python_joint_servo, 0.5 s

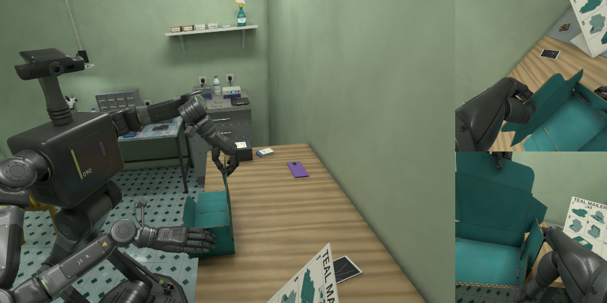R joints 35 46 -60 122 4 -47 82, 461 -69 926, 32 48 -82, 92 6 40, 96, tips 15 -25 115, 21 119 116, 4 120 117, -13 120 114, -28 114 95. L joints 100 28 -84 95 69 -92 74, 523 89 1107, -11 -2 -99, -98 -16 11, 0, tips 18 -47 119, 22 -60 125, 5 -57 124, -12 -55 122, -28 -56 108. Torso joints 331. Base. Camera 805 -613 1548, -32 84 -44, 95 31 -8
right.servo_j([0.616, 0.799, -1.052, 2.132, 0.069, -0.819, 1.422])
right.gripper.move(0.096)
right.move_thumb(0.015, -0.025, 0.115)
right.move_index(0.021, 0.119, 0.116)
right.move_middle(0.004, 0.120, 0.117)
right.move_ring(-0.013, 0.120, 0.114)
right.move_little(-0.028, 0.114, 0.095)
left.servo_j([1.744, 0.493, -1.464, 1.662, 1.206, -1.601, 1.295])
left.gripper.move(0.000)
left.move_thumb(0.018, -0.047, 0.119)
left.move_index(0.022, -0.060, 0.125)
left.move_middle(0.005, -0.057, 0.124)
left.move_ring(-0.012, -0.055, 0.122)
left.move_little(-0.028, -0.056, 0.108)
torso.move(0.331)
base.move(0.000, 0.000, 0.000)

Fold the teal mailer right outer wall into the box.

right.servo_j([0.629, 0.782, -1.071, 2.109, 0.012, -0.753, 1.426])
right.gripper.move(0.066)
right.move_thumb(0.017, 0.021, 0.125)
right.move_index(0.020, 0.093, 0.124)
right.move_middle(0.004, 0.108, 0.119)
right.move_ring(-0.013, 0.114, 0.117)
right.move_little(-0.028, 0.111, 0.097)
left.servo_j([1.738, 0.492, -1.466, 1.658, 1.211, -1.598, 1.291])
left.move_thumb(0.017, -0.073, 0.104)
left.move_index(0.020, -0.035, 0.113)
left.move_middle(0.005, -0.050, 0.121)
left.move_little(-0.028, -0.056, 0.109)
